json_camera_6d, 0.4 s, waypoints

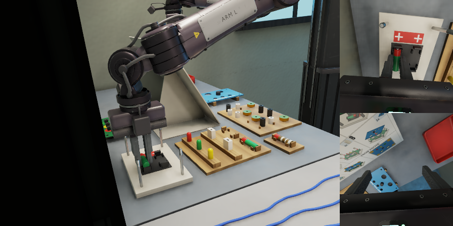R 25 -275 1023, 9 93 36, 10 -37 92, 110. L -59 101 557, 9 93 36, 93 -21 29, 13. Base. Camera 322, -9 -93 -36
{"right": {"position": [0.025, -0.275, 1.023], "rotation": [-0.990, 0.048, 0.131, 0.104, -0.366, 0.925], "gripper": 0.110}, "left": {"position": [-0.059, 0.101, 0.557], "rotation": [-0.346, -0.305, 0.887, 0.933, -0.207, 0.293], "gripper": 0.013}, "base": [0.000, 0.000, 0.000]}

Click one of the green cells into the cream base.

{"right": {"position": [0.026, -0.275, 1.023], "rotation": [-0.990, 0.048, 0.131, 0.104, -0.365, 0.925], "gripper": 0.110}, "left": {"position": [-0.058, 0.107, 0.560], "rotation": [-0.347, -0.305, 0.887, 0.933, -0.205, 0.294], "gripper": 0.000}, "base": [0.000, 0.000, 0.000]}
